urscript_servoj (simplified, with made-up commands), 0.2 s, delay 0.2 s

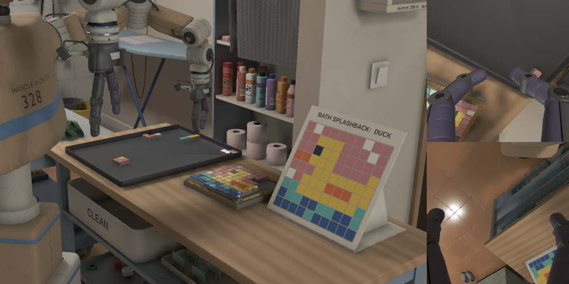R joints 155 30 -126 109 -76 50 67, 335 -268 358, 0 0 -100, 0 100 0, 126, tips 0 -74 146, 0 74 147. L joints 113 51 -132 77 -69 18 12, 418 484 116, 0 0 -100, 21 98 0, 28, tips 0 23 146, 0 -21 147. Torso joints 525. Base. Camera 659 -1370 688, -10 94 -32, 99 11 1
right: servoj([2.6978, 0.5201, -2.1968, 1.8961, -1.3282, 0.8762, 1.1763])
right: rq_move(0)
right: set_thumb([0.000, -0.074, 0.146])
right: set_index([0.000, 0.074, 0.147])
left: servoj([1.9784, 0.8936, -2.3003, 1.3495, -1.2095, 0.3228, 0.2110])
left: rq_move(199)
left: set_thumb([0.000, 0.023, 0.146])
left: set_index([0.000, -0.021, 0.147])
set_torso([0.525])
set_base([0.000, 0.000, 0.0000])

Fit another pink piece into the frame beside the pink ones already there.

right: servoj([2.6941, 0.5201, -2.2027, 1.8892, -1.3278, 0.8737, 1.1678])
left: servoj([1.9746, 0.8852, -2.2998, 1.3420, -1.2092, 0.3262, 0.2122])
left: set_thumb([0.000, 0.024, 0.146])
left: set_index([0.000, -0.022, 0.147])
set_base([-0.063, 0.061, 0.1031])
